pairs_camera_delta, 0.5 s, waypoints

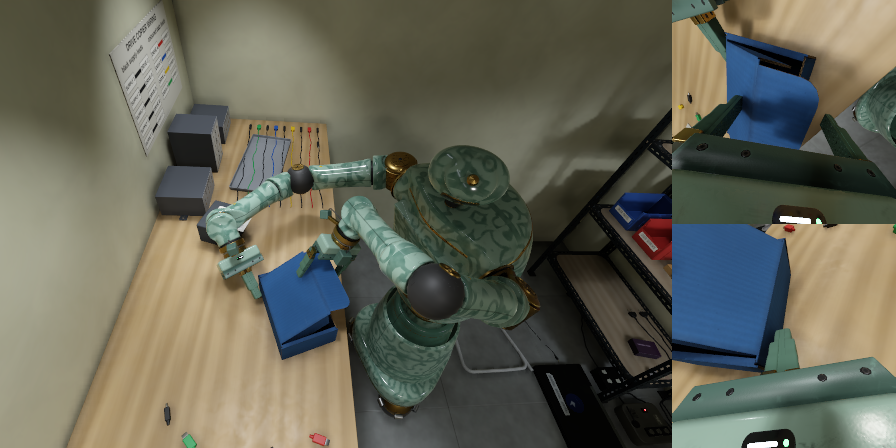R -215 189 920, 45 89 2, -78 40 -47, 0. L -43 128 906, -48 71 51, 78 9 62, 110. Base. Camera 1714, 10 -68 -73

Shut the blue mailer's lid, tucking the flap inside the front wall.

R: position x=+2 y=-1 z=+1 | L: position x=-6 y=-18 z=-13 rotation rx=+7.0 ry=+12.8 rz=-10.4 | base forward=+0 left=+0 turn_left=+0.0
